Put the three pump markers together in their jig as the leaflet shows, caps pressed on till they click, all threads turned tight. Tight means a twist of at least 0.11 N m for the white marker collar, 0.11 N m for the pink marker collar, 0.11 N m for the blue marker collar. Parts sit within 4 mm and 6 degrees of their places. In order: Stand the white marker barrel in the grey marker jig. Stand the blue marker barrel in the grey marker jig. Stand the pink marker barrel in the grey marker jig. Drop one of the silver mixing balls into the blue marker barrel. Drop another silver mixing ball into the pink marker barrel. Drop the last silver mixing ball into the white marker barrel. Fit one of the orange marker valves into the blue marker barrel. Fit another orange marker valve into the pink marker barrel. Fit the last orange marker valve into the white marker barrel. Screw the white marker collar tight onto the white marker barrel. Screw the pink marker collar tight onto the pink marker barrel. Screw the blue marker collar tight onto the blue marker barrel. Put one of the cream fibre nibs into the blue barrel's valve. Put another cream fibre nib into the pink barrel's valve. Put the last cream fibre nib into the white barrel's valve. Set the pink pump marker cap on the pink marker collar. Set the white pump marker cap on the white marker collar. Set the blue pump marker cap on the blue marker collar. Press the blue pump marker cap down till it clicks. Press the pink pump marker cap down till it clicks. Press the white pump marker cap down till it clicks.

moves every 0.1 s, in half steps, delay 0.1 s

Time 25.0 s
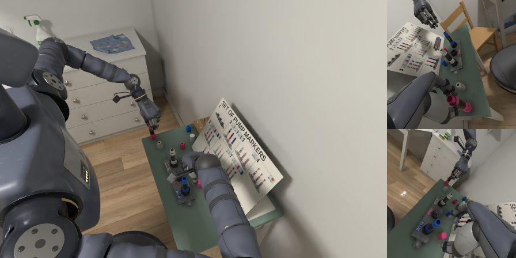C548 R494689367499600502466497594045t515516624i523577625m506577625r490540565l479539559e518624267 L444711449500600500431500572017t515471624i524439626m506438625r490460565l478461559e368615457

R569460449499516498500 L501468455501498502500i499507498m500504499r500500497
R572468449499516498500 L502474425500496500500t501489497r500500497l501500498
R575476446497516500500e490472445 L502480407500494500500i499508498r500500497l500500498
R577486445497518500500 L503488402m500504498r500500497l500500498
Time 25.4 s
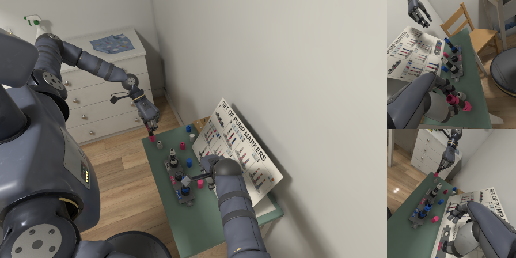C548 R509680356500600501478499598045t515516624i523577625m506577625r490540566l478540559e517618254 L444704439500600500430500571016t515469624i524439626m506438625r490460562l479460556e365610457

R575498446499518498500 L510490404500496500500l500500498
R574506447500514500500 L521490405499496498500r500499497l500499498
R566510454500510500500 L535488409499496498500l500499498
R554516462499506498500 L547488417500496500500e542548506
